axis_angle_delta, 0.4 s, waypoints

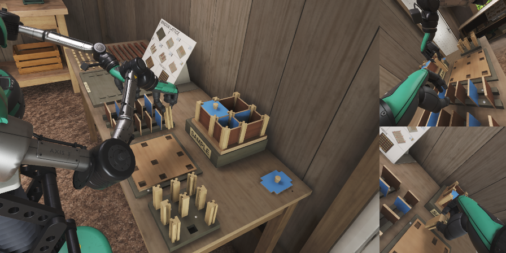R 530 78 174, 12 -8 -99, 98 16 10, 5, tips 16 33 123, 16 62 124, 6 45 63, -10 43 56, -22 42 51. L 447 244 139, 16 -31 -94, -46 82 -35, 18, tips 15 -30 124, 24 -63 125, 6 -64 125, -10 -40 66, -21 -39 60. Base. Camera 190 -638 703, 42 67 -61, 87 -48 6

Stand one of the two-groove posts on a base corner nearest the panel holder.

right position: 0.5 1.8 -5.1; rotation: -0.11 -0.08 -0.99 8.7; gripper: 0.0; thumb: 0.5 3.6 -1.8; index: 0.6 -3.5 -1.9; middle: 0.0 0.0 0.0; ring: 0.0 0.0 -0.1; little: 0.0 0.0 0.0
left position: 0.0 0.0 0.0; gripper: 1.9; thumb: 0.0 0.0 0.0; index: 0.0 -0.1 0.0; ring: 0.0 0.0 0.0; little: -0.1 0.0 0.1
base: 0.0 0.0 0.0
